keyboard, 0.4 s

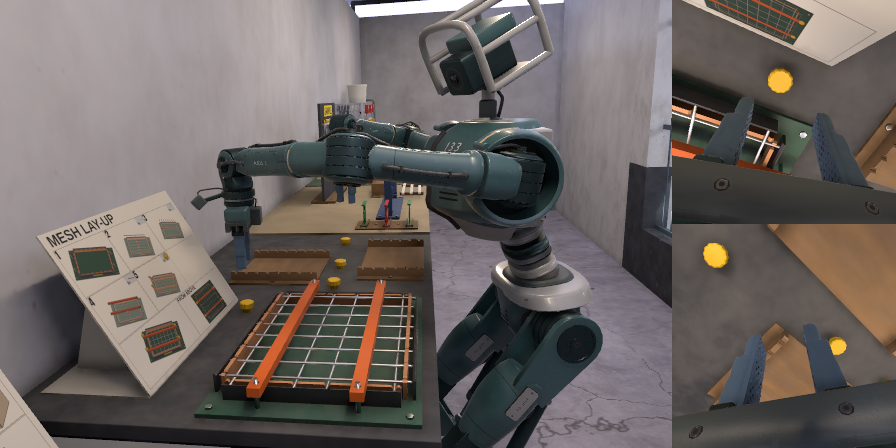R 17 272 1532, 0 100 0, 73 0 -69, 34. L -215 322 1122, -1 100 0, -1 0 100, 52. Base. Camera 436, -1 22 98, 100 5 0

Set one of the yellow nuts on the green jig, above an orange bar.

L> a1 f27 s3
